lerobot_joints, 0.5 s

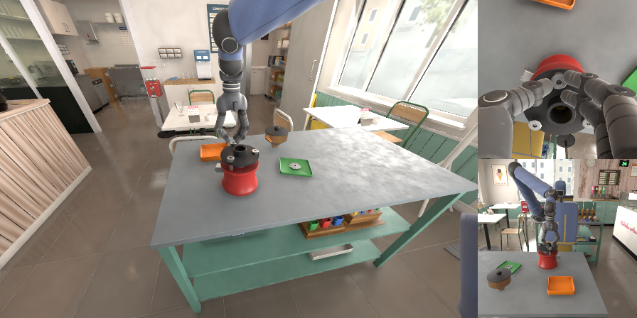R joints 145 16 -134 106 -51 43 -108, 722 -59 1040, 0 1 -100, 22 -98 -1, 12, tips 0 -18 176, 15 17 177, -15 16 177. Torso joints 502. Camera 143 -15 1336, 82 -10 -57, -12 -99 0
{"j1.pos": 144.7, "j2.pos": 15.8, "j3.pos": -134.4, "j4.pos": 105.6, "j5.pos": -51.3, "j6.pos": 43.3, "j7.pos": -108.5, "grip.pos": 8, "thumb_x.pos": 0.0, "thumb_y.pos": -18.2, "thumb_z.pos": 175.9, "index_x.pos": 15.2, "index_y.pos": 17.2, "index_z.pos": 177.0, "middle_x.pos": -15.2, "middle_y.pos": 16.1, "middle_z.pos": 177.3, "t1.pos": 502.1}

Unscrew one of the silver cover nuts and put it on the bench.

{"j1.pos": 138.9, "j2.pos": 19.2, "j3.pos": -126.7, "j4.pos": 105.3, "j5.pos": -60.8, "j6.pos": 39.1, "j7.pos": -101.5, "grip.pos": 12, "thumb_x.pos": 0.0, "thumb_y.pos": -18.9, "thumb_z.pos": 176.7, "index_x.pos": 15.2, "index_y.pos": 19.0, "index_z.pos": 178.0, "middle_x.pos": -15.2, "middle_y.pos": 17.9, "middle_z.pos": 178.2, "t1.pos": 502.5}
